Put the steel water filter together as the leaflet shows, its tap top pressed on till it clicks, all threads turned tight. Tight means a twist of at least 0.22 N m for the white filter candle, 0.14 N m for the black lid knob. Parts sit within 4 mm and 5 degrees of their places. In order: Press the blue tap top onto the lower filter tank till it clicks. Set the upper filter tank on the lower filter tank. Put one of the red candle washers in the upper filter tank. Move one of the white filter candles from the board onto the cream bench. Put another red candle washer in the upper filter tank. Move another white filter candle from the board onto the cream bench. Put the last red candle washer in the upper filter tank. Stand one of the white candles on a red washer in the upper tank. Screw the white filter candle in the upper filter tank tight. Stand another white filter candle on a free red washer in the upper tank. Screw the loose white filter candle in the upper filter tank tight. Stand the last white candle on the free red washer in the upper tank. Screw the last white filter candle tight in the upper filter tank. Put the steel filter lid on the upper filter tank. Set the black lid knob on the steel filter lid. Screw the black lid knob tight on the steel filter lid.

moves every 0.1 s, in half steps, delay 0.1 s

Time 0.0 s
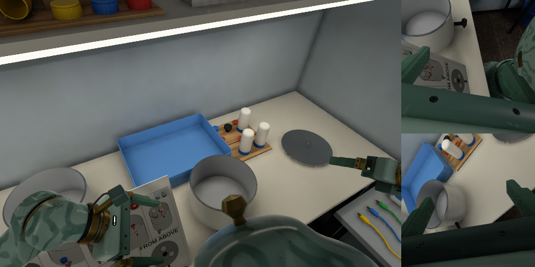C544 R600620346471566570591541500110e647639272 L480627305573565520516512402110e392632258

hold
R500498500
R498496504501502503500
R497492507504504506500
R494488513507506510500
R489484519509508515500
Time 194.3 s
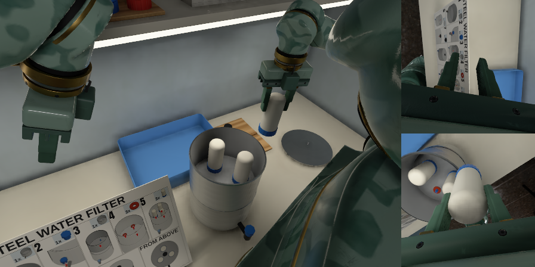C544 R548594371500600500600500508047e610565389 L443568311458590497475492596028e434520247

R421516419e384504523
R421540427
R426562436
R433576445500500503500e414548493
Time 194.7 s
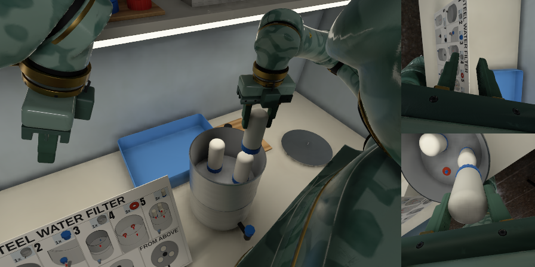C544 R532599355500600500600500508047e586569391 L443568311458590497475492596028e434520247

R450590458e444546490
R468594471
R483580485
R494558492
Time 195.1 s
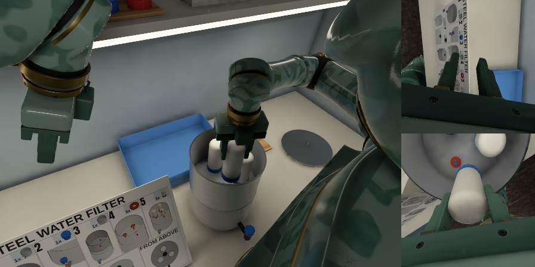C544 R522618347500600500600500508047e578579389 L443568310458591497475492596028e434520247

R498530497
R499508498
hold
hold
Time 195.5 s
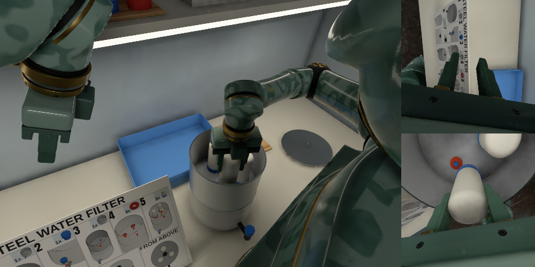C544 R522624347500600500600500508047e579582389 L443568311458591497475492596028e434520247

R481514512
R464532522
R466544521
R475546514
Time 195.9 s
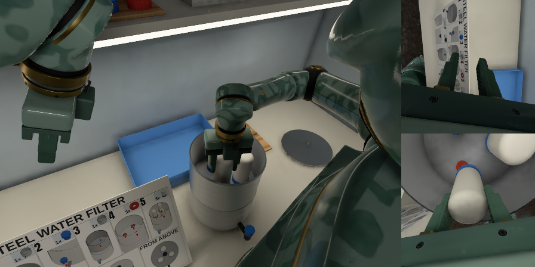C544 R516632351500600500600500508047e577585388 L442568311458591497475492596028e434520247

R488536507
R496524501
R502518499
R500518497
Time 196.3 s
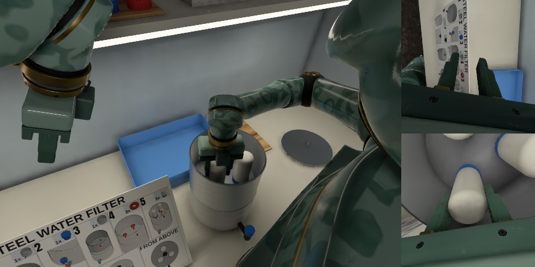C544 R515637351500600500600500508047e577588387 L443568311458590497475492596028e434520247

R500512500498500501500
hold
R499502498
hold
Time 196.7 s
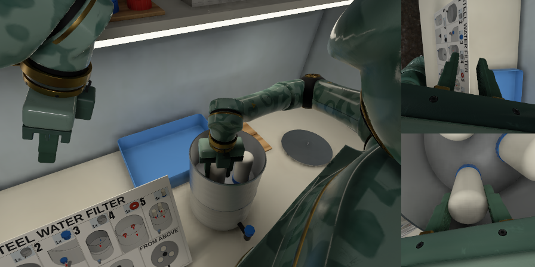C544 R515638351500600500600500508047e578589387 L443568310458590497475492596028e434520247

R500498500
hold
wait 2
R499500498500516500506
R498502497500538500500e497498500
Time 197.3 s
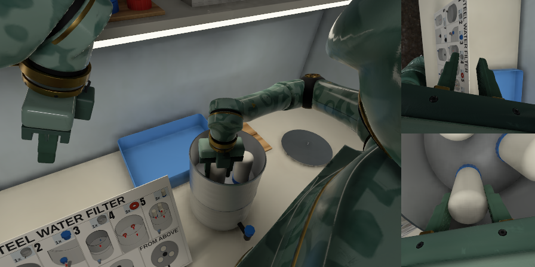C544 R515638351500600500600500503047e578589386 L443568311458590497475492596028e434520247

R498502497500562500500e497498500
R499502498500582500500e498500501
R499502498500592500500e498500501
R499504498500594500500e500500500
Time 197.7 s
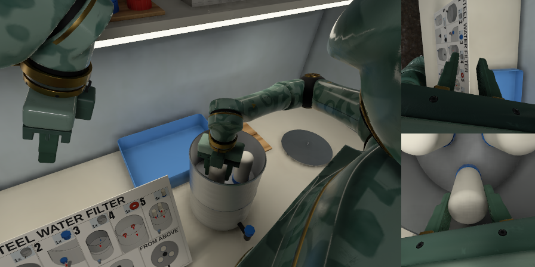C544 R515638351500600500587501450047e577588387 L443568311458590497475492596028e434520247

R499504498500594500500e499506496
R498506497500594500500
R498506497500594500500
R498508497498588501500
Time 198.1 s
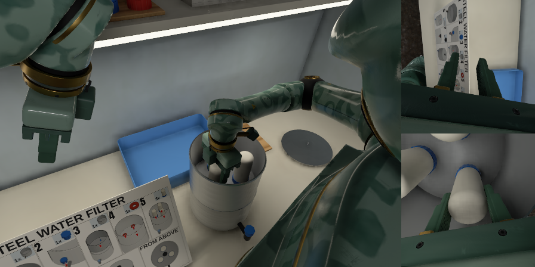C544 R515638351500600501535501406047e577591385 L443568311458590497475492596028e434519247

R498508497498556501500
hold
hold
hold
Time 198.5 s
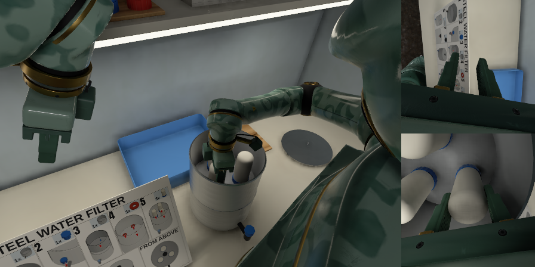C544 R515638351500600500511500401047e578594384 L443568311458590497475492596028e434519247

R500498500500500500500
hold
hold
hold
R499500498500500500510
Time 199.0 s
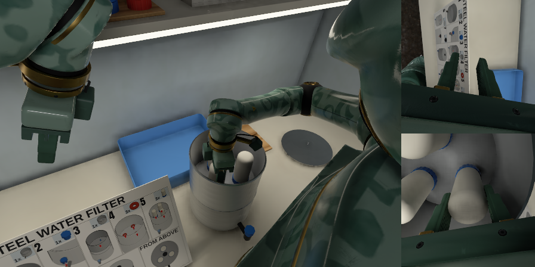C544 R515638352500600500511500401047e578594384 L443568310458590497475492596028e434519247

R499500498500500500509
hold
hold
R500500500500482500500
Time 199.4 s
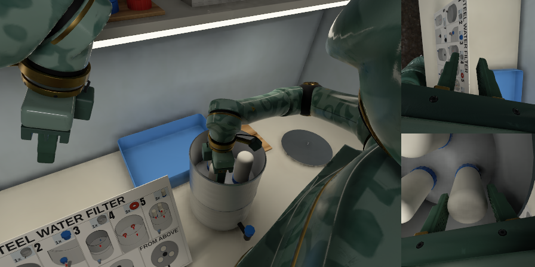C544 R515638351500600500511500401056e577594384 L443568310458591497475492596028e434519247

R500504500500436500500
R499506498500398500500
R500502497500384500500
R502498499500382500500
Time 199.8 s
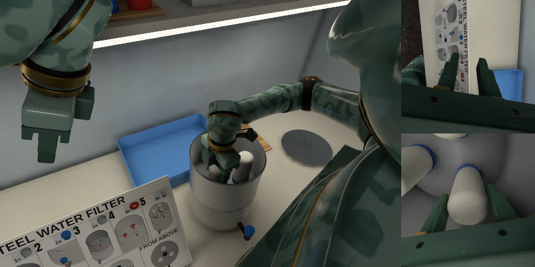C544 R514639351500600500568500427056e577588386 L443568311458591497475492596028e434519247

R503498500500380500500
R503498500500382500500
R500498500498384501500
R500498500500382500500
